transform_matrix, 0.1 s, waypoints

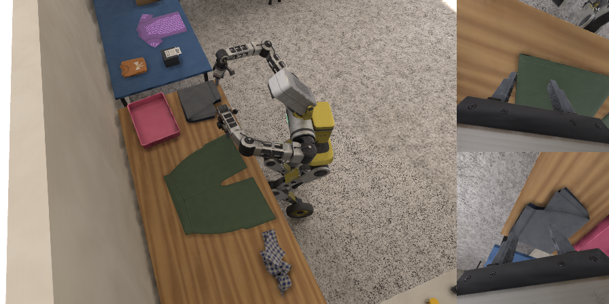R 483 -373 1000, 15 -8 -99, 46 89 -1, 61. L 461 -72 859, 0 0 -100, -40 91 0, 61. Base. Camera 399 1016 2393, 3 -52 -85, -100 3 -5
right matrix: -0.877 0.456 0.150 0.483 0.449 0.890 -0.083 -0.373 -0.172 -0.005 -0.985 1.000; gripper: 0.061
left matrix: -0.914 -0.405 -0.003 0.461 -0.405 0.914 0.004 -0.072 0.001 0.005 -1.000 0.859; gripper: 0.061
base: 0.000 0.000 0.000

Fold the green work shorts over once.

right matrix: -0.874 0.461 0.155 0.483 0.454 0.887 -0.081 -0.373 -0.175 -0.001 -0.985 1.000
left matrix: -0.909 -0.417 -0.004 0.459 -0.417 0.909 0.003 -0.073 0.002 0.005 -1.000 0.809
base: 0.000 0.000 0.001
